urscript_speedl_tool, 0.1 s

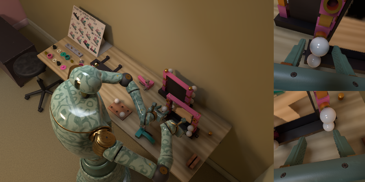R 232 1472 768, 49 77 40, 63 0 -77, 56. L 132 1501 930, 61 47 64, 72 0 -69, 56. Base. Camera 1641, -3 81 59, 100 3 0

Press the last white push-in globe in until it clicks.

speedl(in_tool([0.000, 0.000, 0.000, 0.00, 0.00, 0.00]), a=5) # right
rq_move(125) # right
speedl(in_tool([0.078, -0.067, -0.106, 0.00, -0.28, 0.03]), a=5) # left
rq_move(125) # left
set_base([0.000, 0.000, 0.00])
